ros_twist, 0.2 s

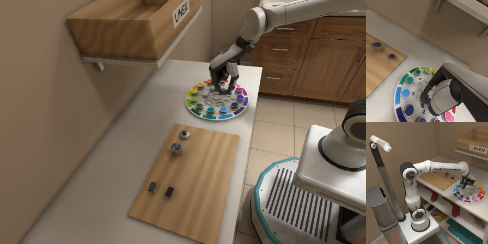R 547 11 882, -17 12 -98, 97 18 -14, 4, tips 21 48 176, 22 84 178, 10 64 89, -14 61 79, -31 59 72. Camera 283 663 1438, 43 -54 -72, -85 -52 -11

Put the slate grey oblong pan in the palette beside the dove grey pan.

twist: {linear: {x: 0.001, y: -0.102, z: -0.041}, angular: {x: 0.03, y: 0.06, z: 0.00}}
gripper: {position: 0.000}
thumb: {thumb_x: 0.000, thumb_y: 0.000, thumb_z: 0.000}
index: {index_x: 0.000, index_y: 0.000, index_z: 0.000}
middle: {middle_x: 0.000, middle_y: 0.000, middle_z: 0.000}
ring: {ring_x: 0.000, ring_y: 0.000, ring_z: 0.000}
little: {little_x: 0.000, little_y: 0.000, little_z: 0.000}
